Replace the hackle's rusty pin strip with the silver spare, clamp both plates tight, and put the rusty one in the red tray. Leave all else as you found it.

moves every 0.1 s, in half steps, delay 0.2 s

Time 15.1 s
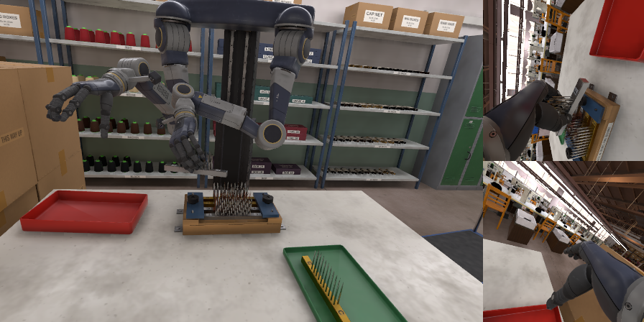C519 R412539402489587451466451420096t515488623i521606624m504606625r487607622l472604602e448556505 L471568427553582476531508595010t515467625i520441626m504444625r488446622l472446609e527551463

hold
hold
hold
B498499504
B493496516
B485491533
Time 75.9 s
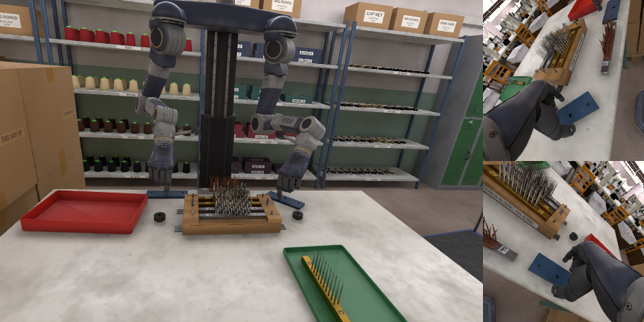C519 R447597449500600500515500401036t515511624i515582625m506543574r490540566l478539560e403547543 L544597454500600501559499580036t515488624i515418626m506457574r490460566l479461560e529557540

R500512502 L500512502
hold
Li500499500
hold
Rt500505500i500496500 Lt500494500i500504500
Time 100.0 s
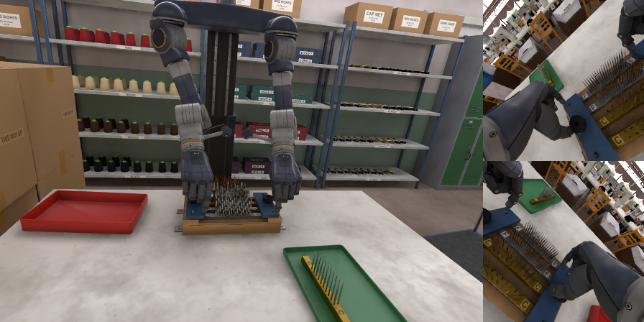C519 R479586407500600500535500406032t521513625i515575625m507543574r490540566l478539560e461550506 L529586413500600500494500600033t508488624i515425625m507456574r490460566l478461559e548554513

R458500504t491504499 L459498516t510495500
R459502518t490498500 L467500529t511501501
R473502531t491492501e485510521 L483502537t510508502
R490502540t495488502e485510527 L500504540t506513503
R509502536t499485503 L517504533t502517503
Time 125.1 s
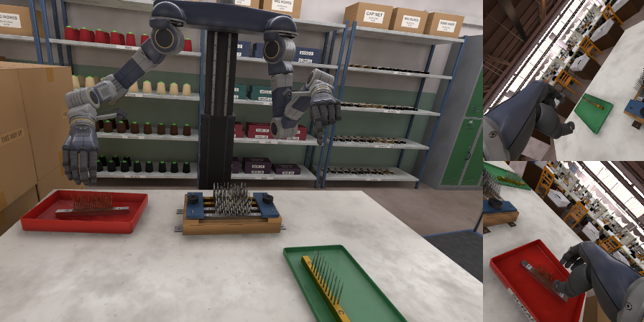C519 R405577415508598481539479411036t515521625i521572625m504572625r487572622l472575609e375531524 L554539421508587451531545584029t515484624i515422625m506456574r490460566l479461559e549556525

hold
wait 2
R504470502500502500500t500492500i500508501m500508500r501508500l500508500 Lt500509500i500492500
R512438500496506498500t500484500i500516501m500517500r501516500l501513500 Lt500517500i500483500
R540428494488516496500t500477499i500523500m500523500r500521500l501517498 Lt500524499i500477499
R570432489480528491500t500474498i500525498m500525499r500524500l500517494 Lt500521498i500480498
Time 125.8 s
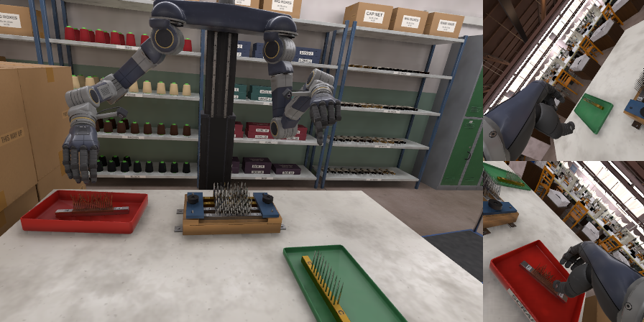C519 R406575415508598481539479410039t515520625i521574625m504574625r487574622l472577610e375531524 L554539421508587451531545584032t515485624i515421625m506456574r490460566l479461559e549556525

R587436483474536489500m500518499l499516493 Li500489498
R587444483474538487500r500511499 L502500502t500505499
R573456485478534489500m500503500
R557464488482526493500
R540474492486518495500
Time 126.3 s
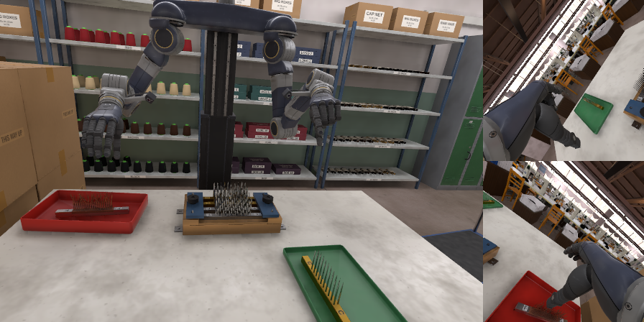C519 R424557411509592461512461409096t515489623i521605624m504606625r488604622l472602603e391545525 L554539421508587451531545584072t515512623i515395624m506456574r490460566l479461559e549556525

R526484497490512498500
R512492500496506498500
hold
hold
hold
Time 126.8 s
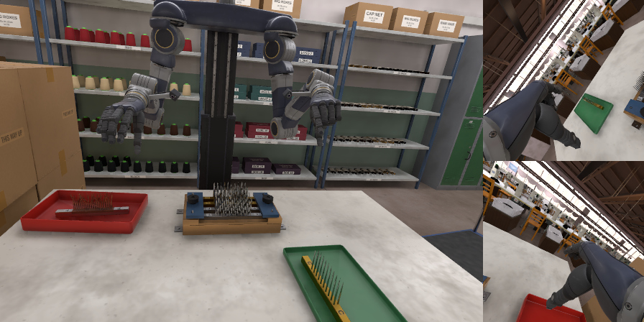C519 R434550408506587450495451413096t515488623i521605624m504606625r487607622l472605602e412555524 L554539421508587451531545584072t515512623i515394623m506456574r490460566l479461559e549556525

hold
hold
R500500502 L502498502
hold
hold
hold
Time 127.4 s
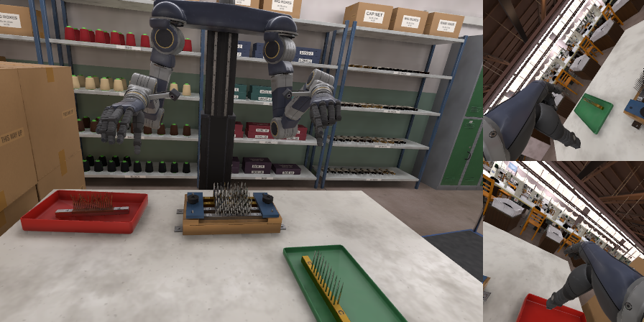C519 R433550408507587451496451413096t515488623i521605624m504606625r487607622l472605602e412555524 L554539421508587451531545584072t515512623i515394623m506456574r490460566l479461559e549556525

hold
hold
hold
hold
hold
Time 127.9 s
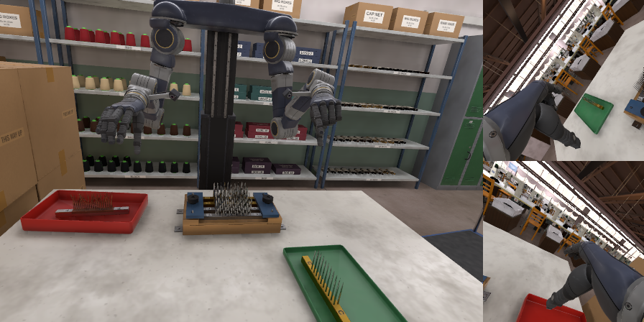C519 R433550408507587451496451413096t515488623i521605624m504606625r487607622l472605602e412555524 L554539421508587451531545584072t515512623i515394623m506456574r490460566l479461559e549556525

hold
hold
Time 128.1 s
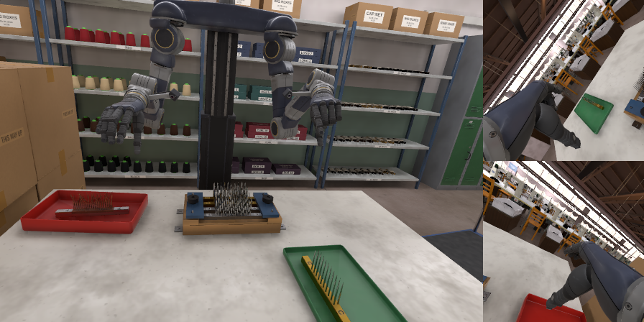C519 R433550408507587451496451413096t515488623i521605624m504606625r487607622l472605602e412555524 L554539421508587451531545584072t515512623i515394623m506456574r490460566l479461559e549556525

hold
hold
hold
hold
hold
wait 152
done
